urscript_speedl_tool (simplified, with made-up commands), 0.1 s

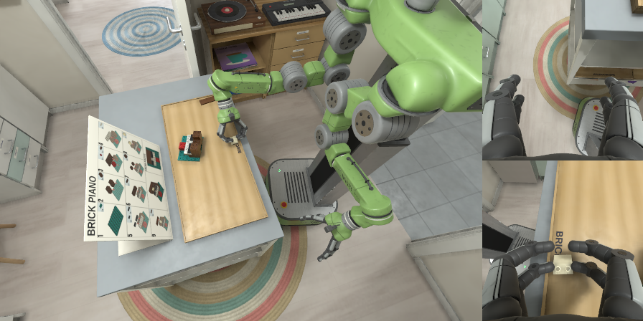R -22 798 533, 23 77 -60, -93 0 -37, 17, tips 18 -18 129, 18 15 128, -18 20 131, -18 -21 131. L 279 844 136, -52 84 -18, -31 2 95, 126, tips 18 74 147, 18 -74 147, -18 -74 147, -18 74 147. Base. Camera 835, 1 88 48, 100 -1 0

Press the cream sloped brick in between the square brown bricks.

right: speedl(in_tool([0.025, 0.000, -0.029, 0.00, 0.00, 0.00]), a=5)
right: rq_move(255)
right: set_thumb([0.000, 0.000, 0.000])
right: set_index([0.000, 0.000, 0.000])
right: set_middle([0.000, 0.000, 0.000])
right: set_ring([0.000, 0.000, 0.000])
left: speedl(in_tool([0.000, 0.000, 0.000, 0.00, 0.00, 0.00]), a=5)
left: rq_move(0)
left: set_thumb([0.000, 0.000, 0.000])
left: set_index([0.000, 0.000, 0.000])
left: set_middle([0.000, 0.000, 0.000])
left: set_ring([0.000, 0.000, 0.000])
set_base([0.000, 0.000, 0.00])
